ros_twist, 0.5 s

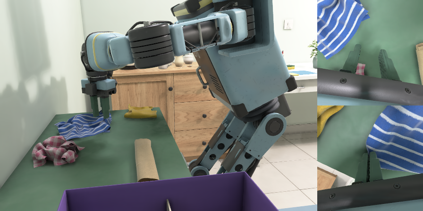R 509 -68 808, 0 0 -100, 66 75 0, 2. L 501 173 868, 0 0 -100, -80 60 0, 36. Base. Camera 393 1085 1153, -10 -95 -28, -99 11 -4

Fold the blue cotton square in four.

right_twist: {linear: {x: 0.000, y: 0.000, z: 0.000}, angular: {x: 0.00, y: 0.00, z: 0.00}}
right_gripper: {position: 0.003}
left_twist: {linear: {x: -0.027, y: -0.070, z: -0.033}, angular: {x: 0.00, y: 0.00, z: 0.08}}
left_gripper: {position: 0.036}
cmd_vel: {linear: {x: 0.000, y: 0.000}, angular: {z: 0.000}}
